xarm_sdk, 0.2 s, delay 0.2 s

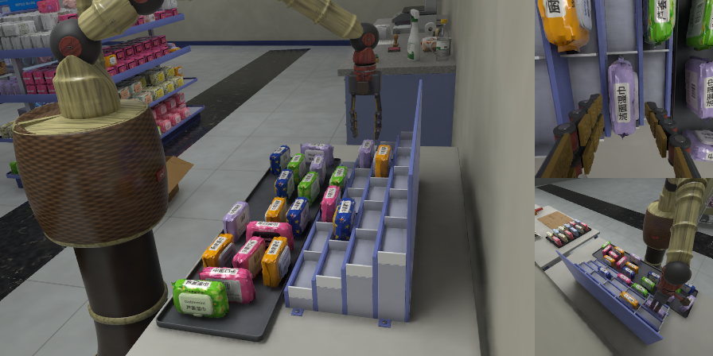R 784 242 187, 0 0 -100, -99 13 0, 52. Base. Camera 779 -1194 678, -20 89 -40, 98 17 -10
arm.set_servo_cartesian([783.8, 241.6, 187.4, -179.9, 0.1, -97.6])
arm.set_gripper_position(335)
base.move(0.0, 0.0, 0.0)

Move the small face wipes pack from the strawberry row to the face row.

arm.set_servo_cartesian([783.3, 241.2, 165.9, -179.9, 0.0, -97.1])
